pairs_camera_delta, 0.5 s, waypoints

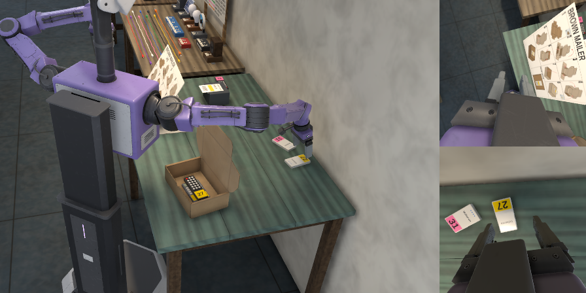R 357 9 1952, 15 74 66, 43 55 -72, 84. L -499 -457 2008, 0 41 91, 99 15 -7, 34. Base. Camera 1229, 7 -81 -59

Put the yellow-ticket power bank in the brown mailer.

R: position x=+0 y=+3 z=-5 rotation rx=+0.2 ry=+0.0 rz=+0.0 | L: position x=+1 y=+1 z=-4 rotation rx=+0.2 ry=+0.0 rz=+0.0 | base forward=+11 left=+0 turn_left=+0.8
